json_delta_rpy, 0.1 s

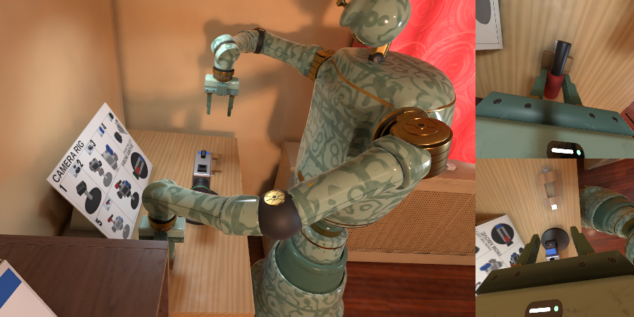R 401 -246 282, 1 0 -100, -100 8 -1, 60. L 564 160 45, 1 0 -100, -100 7 0, 30. Base. Camera 514 678 734, -18 -80 -57, -98 13 13

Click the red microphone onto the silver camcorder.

{"left": {"position": {"x": 0.7, "y": -0.2, "z": 5.8}, "grip": 0.00}}
